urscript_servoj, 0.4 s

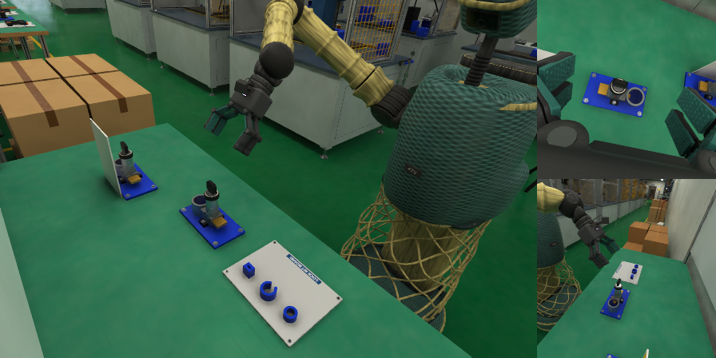R joints 140 45 53 113 -95 -55 -119, 792 -183 248, 66 8 -75, 13 -99 0, 112. Torso joints 507. Camera 1108 431 616, -49 -66 -57, -83 56 7
servoj([2.4393, 0.7879, 0.9271, 1.9801, -1.6556, -0.9602, -2.0716])
rq_move(1)
set_torso([0.507])

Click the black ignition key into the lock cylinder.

halt
